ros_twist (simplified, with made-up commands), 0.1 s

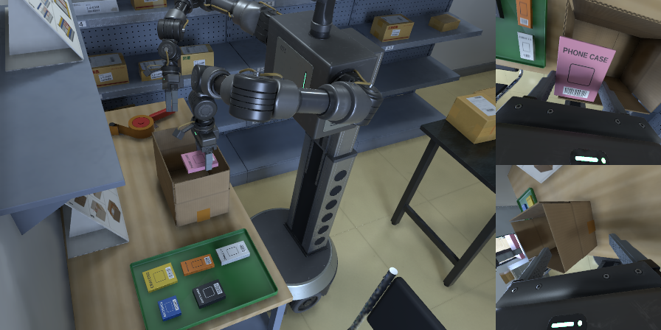R 464 -265 240, 21 55 -81, -4 -82 -57, 110. L 464 58 262, 0 1 -100, -5 -100 -1, 78. Base. Camera 807 938 1123, -36 -63 -68, -89 45 6

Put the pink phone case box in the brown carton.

right_twist: {linear: {x: 0.000, y: 0.000, z: 0.000}, angular: {x: 0.00, y: 0.00, z: 0.00}}
right_gripper: {position: 0.110}
left_twist: {linear: {x: -0.005, y: -0.073, z: -0.022}, angular: {x: 0.00, y: 0.00, z: 0.00}}
left_gripper: {position: 0.071}
cmd_vel: {linear: {x: 0.000, y: 0.000}, angular: {z: 0.00}}
